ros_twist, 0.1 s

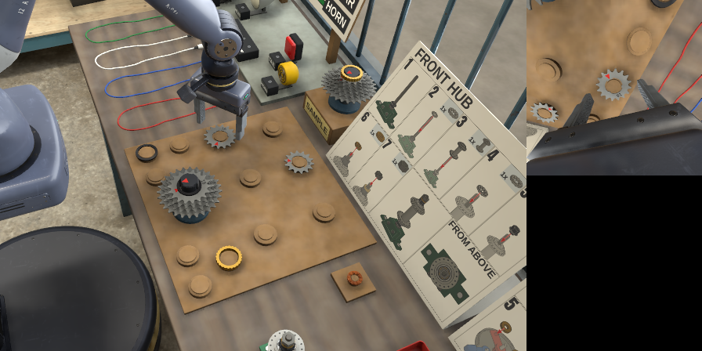R 486 -38 44, 0 0 -100, -63 77 0, 83. Base. Camera 213 -766 828, 30 56 -77, 92 -40 7

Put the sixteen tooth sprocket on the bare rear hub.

twist: {linear: {x: -0.003, y: -0.008, z: -0.075}, angular: {x: 0.00, y: 0.00, z: 0.00}}
gripper: {position: 0.083}
cmd_vel: {linear: {x: 0.000, y: 0.000}, angular: {z: 0.00}}
